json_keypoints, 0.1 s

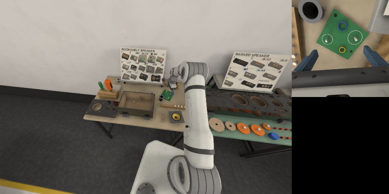R 698 182 80, 1 1 -100, 90 44 1, 110. Base. Head 21 51. Camera -5 177 806, 58 22 -78, 35 -94 0
{"arm": {"points": [697.3, 181.3, 199.9, 639.6, 153.5, 79.4, 756.4, 210.6, 80.4]}, "base": [0.0, 0.0, 0.000], "head": [0.358, 0.898]}

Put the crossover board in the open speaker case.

{"arm": {"points": [696.0, 189.5, 186.6, 638.0, 162.1, 66.1, 755.8, 217.2, 67.1]}}
